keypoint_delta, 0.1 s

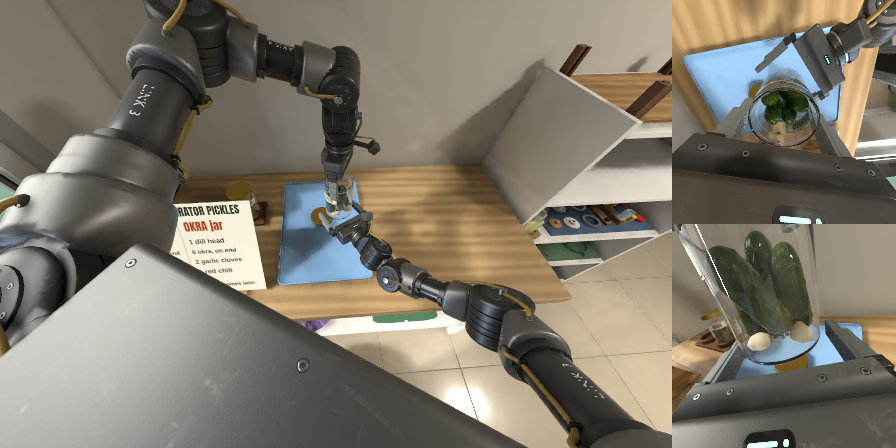R 3 578 488, -53 5 85, 85 -1 53, 109. L 8 458 478, 0 100 0, -31 0 -95, 81. Base. Head 26 53. Camera 722, 0 80 59, 100 0 0

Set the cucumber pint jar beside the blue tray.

R499500500500500500500500500 L501533500496500514504500487 B500500500
